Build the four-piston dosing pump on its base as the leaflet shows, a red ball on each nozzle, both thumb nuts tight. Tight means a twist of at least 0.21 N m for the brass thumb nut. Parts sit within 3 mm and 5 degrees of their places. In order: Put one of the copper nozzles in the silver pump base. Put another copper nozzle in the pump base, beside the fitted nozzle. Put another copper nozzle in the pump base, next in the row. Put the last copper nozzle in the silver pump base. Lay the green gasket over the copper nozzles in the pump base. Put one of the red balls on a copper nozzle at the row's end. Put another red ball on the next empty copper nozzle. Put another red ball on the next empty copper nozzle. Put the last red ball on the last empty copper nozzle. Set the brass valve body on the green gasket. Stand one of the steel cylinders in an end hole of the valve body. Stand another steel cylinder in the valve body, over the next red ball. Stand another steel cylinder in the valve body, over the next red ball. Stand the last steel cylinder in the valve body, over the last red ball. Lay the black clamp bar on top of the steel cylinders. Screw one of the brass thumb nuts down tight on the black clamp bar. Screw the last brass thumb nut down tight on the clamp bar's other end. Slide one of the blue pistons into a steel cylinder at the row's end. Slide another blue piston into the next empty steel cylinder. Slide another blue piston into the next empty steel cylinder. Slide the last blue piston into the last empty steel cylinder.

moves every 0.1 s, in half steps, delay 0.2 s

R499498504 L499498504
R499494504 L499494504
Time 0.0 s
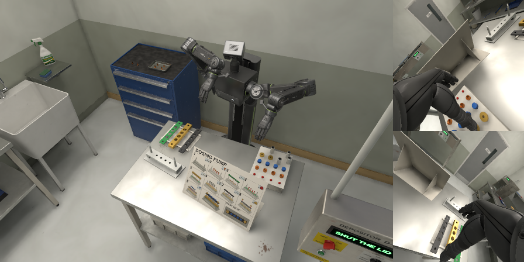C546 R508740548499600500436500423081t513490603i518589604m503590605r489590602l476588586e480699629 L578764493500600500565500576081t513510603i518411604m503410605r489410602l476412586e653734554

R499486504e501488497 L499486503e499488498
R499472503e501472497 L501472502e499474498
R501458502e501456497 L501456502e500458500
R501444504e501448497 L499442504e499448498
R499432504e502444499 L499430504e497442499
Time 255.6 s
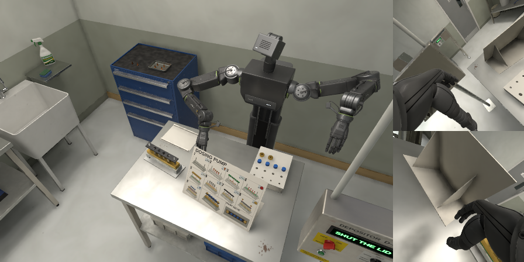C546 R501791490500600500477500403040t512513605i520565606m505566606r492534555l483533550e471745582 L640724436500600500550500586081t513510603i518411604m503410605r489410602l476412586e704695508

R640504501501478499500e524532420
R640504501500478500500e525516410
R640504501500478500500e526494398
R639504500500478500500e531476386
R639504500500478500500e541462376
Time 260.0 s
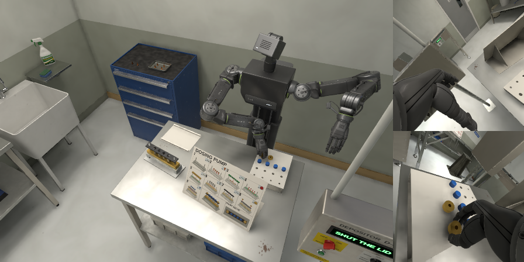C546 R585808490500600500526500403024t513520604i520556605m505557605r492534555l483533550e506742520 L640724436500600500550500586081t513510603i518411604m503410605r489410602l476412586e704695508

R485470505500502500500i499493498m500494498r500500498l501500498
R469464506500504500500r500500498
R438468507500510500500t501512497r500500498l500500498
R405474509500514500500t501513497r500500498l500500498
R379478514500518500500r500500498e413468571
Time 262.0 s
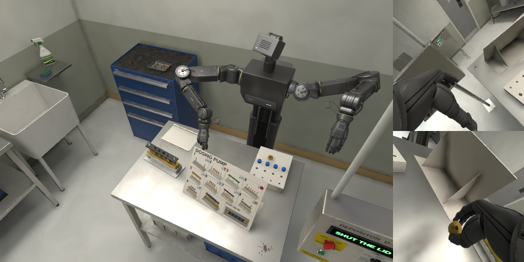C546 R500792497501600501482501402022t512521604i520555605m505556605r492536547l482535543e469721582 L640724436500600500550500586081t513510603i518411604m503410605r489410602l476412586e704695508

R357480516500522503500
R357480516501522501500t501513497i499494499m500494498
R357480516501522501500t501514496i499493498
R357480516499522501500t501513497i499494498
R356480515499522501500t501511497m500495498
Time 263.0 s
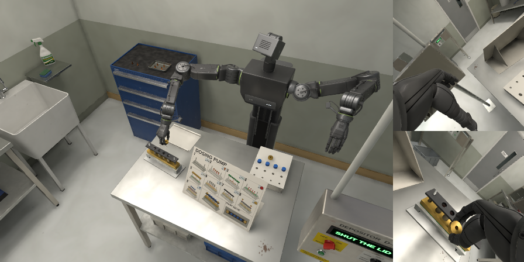C546 R437784503501600501451501413023t512521604i520556605m505556605r492536547l482536543e469721593 L640724436500600500550500586081t513510603i518411604m503410605r489410602l476412586e704695508

R398500511500516503500t501512497e499504452
R422512509500514503500
R449520504500510503500
R469520504500508503500
hold
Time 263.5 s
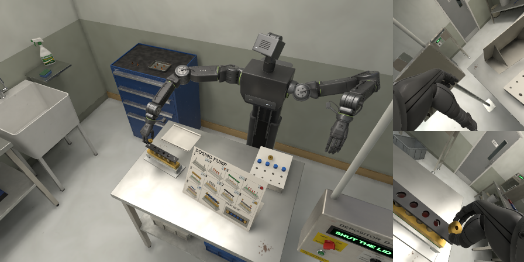C546 R414784505501600501441501419022t512521604i520555605m506556605r492536547l482536543e469722584 L640724436500600500550500586081t513510603i518411604m503410605r489410602l476412586e704695508

R496506502
hold
hold
hold
hold
hold
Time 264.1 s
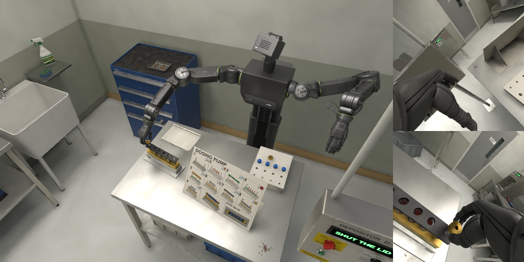C546 R411786506500600501439501421022t512521604i520555605m506556605r492536547l482536543e469723581 L640724436500600500550500586081t513510603i518411604m503410605r489410602l476412586e704695508

R506498500
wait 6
Rt502513497
hold
hold
R504498504501500499500
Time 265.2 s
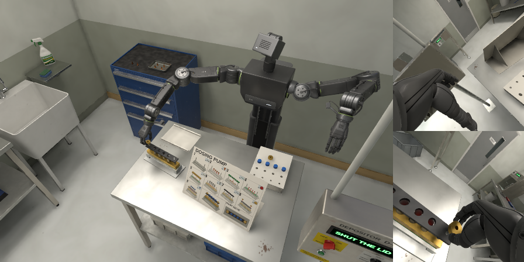C546 R412786505500600501439501421022t512521604i520555605m506556605r492536547l482536543e469723581 L640724436500600500550500586081t513510603i518411604m503410605r489410602l476412586e704695508

R506500506
R506504506501500499500
R504508504
R503508503
R501508501
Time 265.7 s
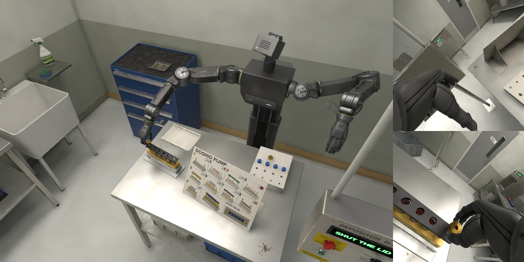C546 R412786506501600501439501421022t513521604i520555605m506556605r492536547l482536543e469723582 L640724436500600500550500586081t513510603i518411604m503410605r489410602l476412586e704695508

R501512501
R501516501
R501514501
hold
hold
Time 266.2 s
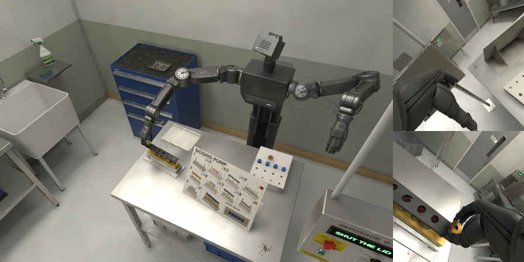C546 R412789506501600502439502421022t513521604i520555605m506556605r492536547l482536543e469725581 L640724436500600500550500586081t513510603i518411604m503410605r489410602l476412586e704695508

R501500501
hold
Rt500513497m500495499
R501500501500514500500
R501500501501540501500
R501500501501574501500
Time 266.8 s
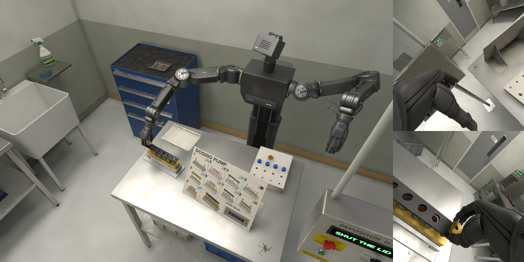C546 R412790506501600502439502421022t513521604i520555605m506556605r492536547l482536543e469725581 L640724436500600500550500586081t513510603i518411604m503410605r489410602l476412586e704695508

R501500501501604501500t502511497i499495499m499495498
R501500501502626504500
R500500503503636506500t503509498i499495499
R501498501502622507500t501504499i500497499m500497499
R501498501503592506500t499500500i500499500m501500500
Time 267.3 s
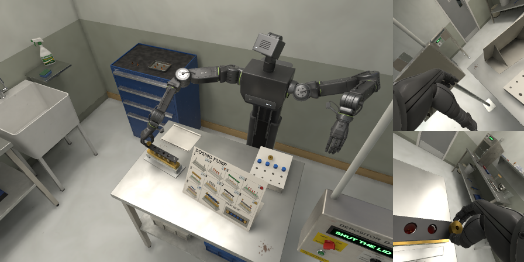C546 R412790506503600502404503471022t511522604i520556605m505557605r492536547l482536543e469721576 L640724436500600500550500586081t513510603i518411604m503410605r489410602l476412586e704695508

R503498503502558504500t499499500i500501500m501501500
R503500503501530501500t500499500i500502500m500502500
Rt500498500i500503500m500502500
Rt500497500i500503500m500503500
R499498504t501494500i500507500m500506500r500499503l500498502
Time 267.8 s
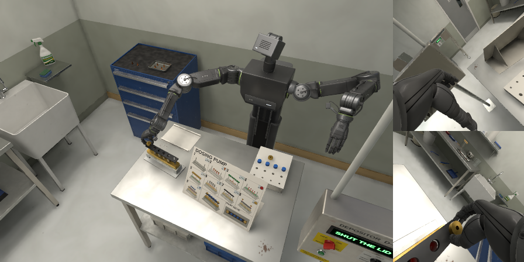C546 R412790506501600502403500523026t510520604i520557605m506559605r492536547l482536543e472723563 L640724436500600500550500586081t513510603i518411604m503410605r489410602l476412586e704695508

R492498506497500500500m500505500l500499502
R484498502496498502500t502497500r500498506l501498505
R477498495496494502500r500500504l500499502
R474498489499490501500l501498503
R471498489499488501500r500500502l501499502
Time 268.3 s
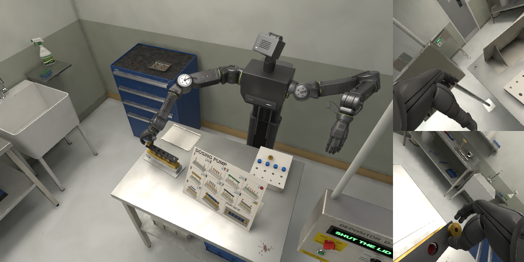C546 R410790506501600500403500523038t512514604i520565605m506565605r492535551l482534546e472723563 L640724436500600500550500586081t513510603i518411604m503410605r489410602l476412586e704695508

R469498495499486501500
R466500504499486501500t502507500
R471500513500486500500t501509500r500500501l500500501
R475500523500488500500t499511500
R485500530500488500500t496511500
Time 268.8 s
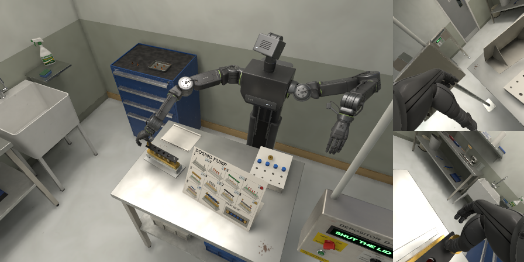C546 R405790503500600500401500514045t516507604i520565605m506565605r492535554l483532549e473726559 L640724436500600500550500586081t513510603i518411604m503410605r489410602l476412586e704695508

R496500533499486501500t493510499r500499501
R509500531500486500500t490506499l500501501
R522502526500486500500t488500500
R530502515500486500500t489494501
R537502502500484500500t491490501e495486528
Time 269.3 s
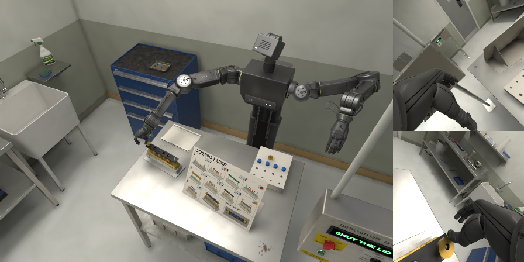C546 R403790507500600500400500507028t518524603i520565605m506565605r492534555l482532550e471725565 L640724436500600500550500586081t513510603i518411604m503410605r489410602l476412586e704695509

R534500488500484500500t495488501e498490514
R529500478500486500500t500487501e500494500
R519498474500486500500t504488501e501496487
R509498470500486500500t507490501
R497498472500486500500t509495501
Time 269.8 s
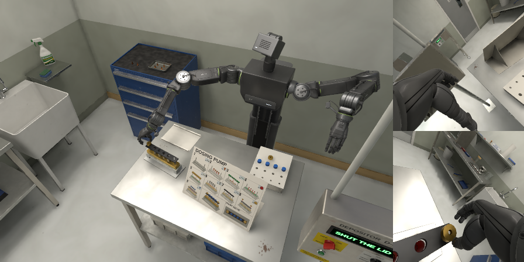C546 R408790508500600500400500495037t503516603i520565605m506565605r492534556l482533550e470723571 L640724436500600500550500586081t513510603i518411604m503410605r489410602l476412586e704695508

R485500475500488500500t510499501
R477500484500488500500t508503501
R472498492499486501500t505506501
R470500505499486501500t502508500
R475498515499486501500t499508500
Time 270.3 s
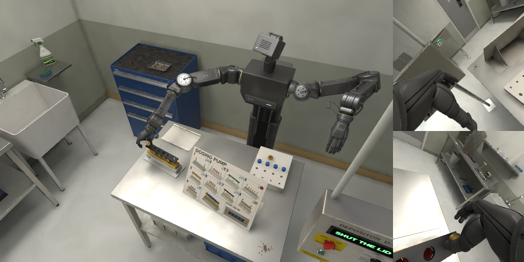C546 R407790502500600500401501486046t515506605i520565605m506565605r492534556l482533550e471724566 L640724436500600500550500586081t513510603i518411604m503410605r489410602l476412586e704695508

R482498522500488500500t496510499
R491500530500488500500t494509499
R502500532500486500500
R513502532500486500500t490501500
R525502526500486500500t488496501
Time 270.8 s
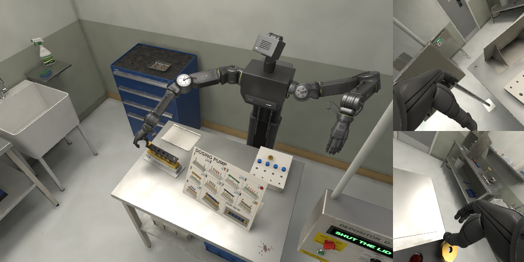C546 R403790503500600500403500477033t522519604i520565605m506565605r492534556l482533550e471725566 L640724435500600500550500586081t513510603i518411604m503410605r489410602l476412586e704695509

R534502516500486500500t486490502
R538502503500484500500t489484502
R535502489500484500500t494481502
R529502478500486500500t499482501
R516500471500486500500t504487501
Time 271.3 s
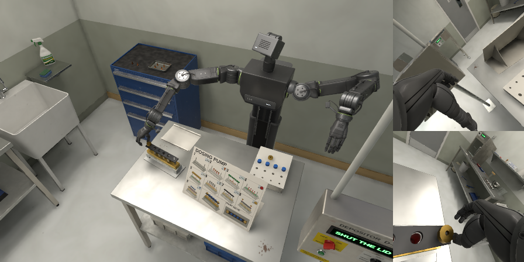C546 R407790507500600500405500467031t505521603i520565605m506565605r492534556l482533550e469724575 L639723437500600500551500586081t513510603i518411604m503410605r489410602l476412586e704695508

R505500472500486500500t506493501
R492498473499486499500t506498501
R484498479499488499500t505504501
R476498485500488500500t504508500
R473498494500488500500t503512500
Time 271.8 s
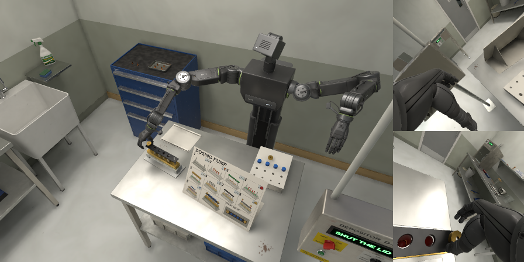C546 R409791502500600500409500459048t509504604i520565605m506565605r492534556l482533550e470724573 L640724436500600500550500586081t513510603i518411604m503410605r489410602l476412586e704695508

R472500503499486501500t501516500
R475500515499486501500t497517499
R481500526499486501500t494515499
R492500534500486500500t491509498
R506500537500486500500t490503499e492490534
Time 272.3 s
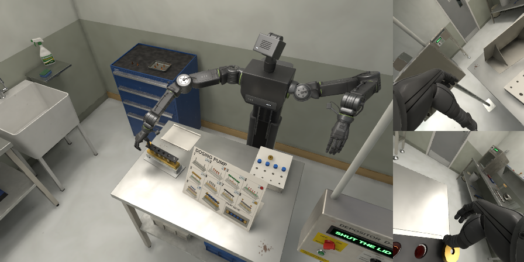C546 R405791499500600500414500450036t520516604i520565605m506565605r492534556l482533550e470727568 L640724435500600500550500586081t513510603i518411604m503410605r489410602l476412586e704695508

R518500531500486500500t491497500
R529500522500486500500t493492501
R533502512500486500500t496488502
R535502501500486500500t500486503
R532502489500486500500t503485503
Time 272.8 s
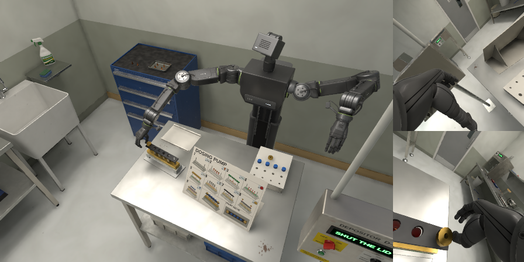C546 R406791505500600500419500442026t507527602i520565605m506565605r492534556l482533550e469726575 L639724436500600500550500586081t513510603i518411604m503410605r489410602l476412586e704695508

R526500478500488500500t507487502
R516498471500488500500t510492501
R506498467500486500500t511497501
R494498469499486499500t510502500
R485498475499486499500t507507500
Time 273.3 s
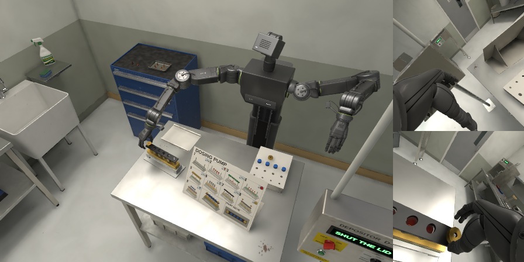C546 R410791502500600500425500434047t508505604i520565605m506565605r492534556l482533550e469725577 L640724436500600500550500586081t513510603i518411604m503410605r489410602l476412586e704695508

R478500485500488500500t504510500
R473500496500488500500t500512500
R476500508500486500500t497512500
R479500519499486501500t495511500
R488500527499486501500t491508499
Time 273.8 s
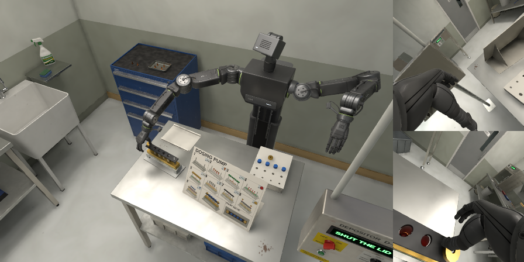C546 R407791498501600500431501427043t522510604i520565605m506565605r492534556l482533550e470729570 L640724436500600500550500586081t513510603i518411604m503410605r489410602l476412586e704695508

R498502534500486500500
R509502537500488500500t490498500
R519502535t490492501
R527502526t491486502
R534502516t494480503
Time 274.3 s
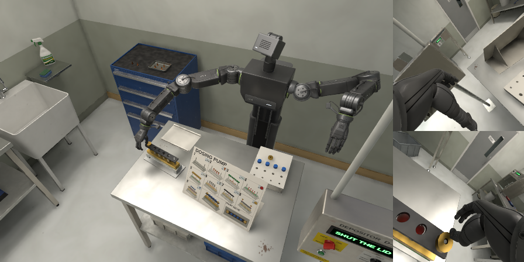C546 R406791502500600500438500421023t515530601i520565605m506565605r492534556l482533550e470730572 L640724436500600500550500586081t513510603i518411604m503410605r489410602l476412586e704695509

R533502506t500477504
Rt505479503
R516500498t509487501
Rt506499500
Rt504506500
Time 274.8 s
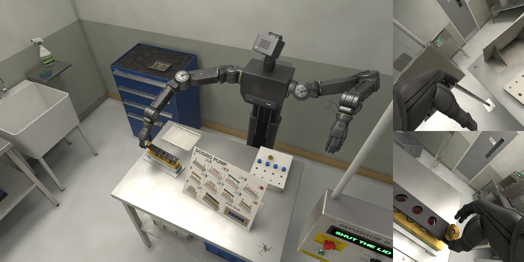C546 R410791504500600500439500421044t508508605i520565605m506565605r492534556l482533550e469728579 L640724436500600500550500586081t513510603i518411604m503410605r489410602l476412586e704695508

Rt502508500
Rt501506500
Rt500505500
R500496500t500506500
R499496501
